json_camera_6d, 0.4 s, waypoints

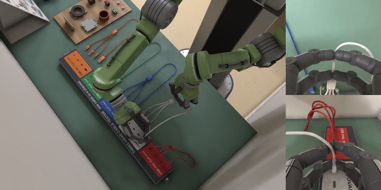R 5 157 920, 55 82 17, -77 58 -28, 0, tips 18 -3 144, 18 5 146, -18 9 146, -18 -7 146. L 144 8 965, -7 36 93, 51 82 -28, 0, tips 18 8 131, 18 -5 131, -18 -7 132, -18 7 132. Base. Camera 980, 6 -36 -93
{"right": {"position": [0.005, 0.157, 0.920], "rotation": [0.324, -0.022, -0.946, -0.769, 0.577, -0.277], "gripper": 0.000, "thumb": [0.018, -0.003, 0.144], "index": [0.018, 0.005, 0.146], "middle": [-0.018, 0.009, 0.146], "ring": [-0.018, -0.007, 0.146]}, "left": {"position": [0.144, 0.008, 0.965], "rotation": [0.860, -0.453, 0.235, 0.506, 0.817, -0.277], "gripper": 0.000, "thumb": [0.018, 0.008, 0.131], "index": [0.018, -0.005, 0.131], "middle": [-0.018, -0.007, 0.132], "ring": [-0.018, 0.007, 0.132]}, "base": [0.000, 0.000, 0.000]}

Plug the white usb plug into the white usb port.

{"right": {"position": [0.006, 0.158, 0.922], "rotation": [0.323, -0.020, -0.946, -0.768, 0.578, -0.275], "gripper": 0.007, "thumb": [0.018, -0.035, 0.147], "index": [0.018, 0.022, 0.148], "middle": [-0.018, 0.020, 0.144], "ring": [-0.018, -0.018, 0.144]}, "left": {"position": [0.144, 0.008, 0.965], "rotation": [0.860, -0.453, 0.235, 0.506, 0.817, -0.277], "gripper": 0.000, "thumb": [0.018, 0.000, 0.126], "index": [0.018, 0.006, 0.124], "middle": [-0.018, 0.005, 0.124], "ring": [-0.018, -0.005, 0.124]}, "base": [0.000, 0.000, 0.000]}
